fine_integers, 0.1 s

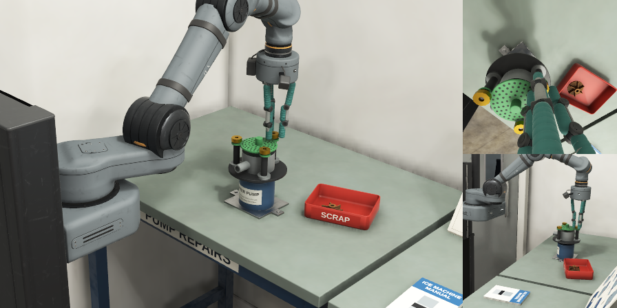R 640 12 180, 0 1 -100, 100 8 0, 23. Base. Camera -686 -1116 912, 66 63 -42, 70 -72 2
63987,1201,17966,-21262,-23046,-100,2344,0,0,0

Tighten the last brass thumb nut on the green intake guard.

63858,1126,17983,-26445,-16802,26,1374,3,5,0
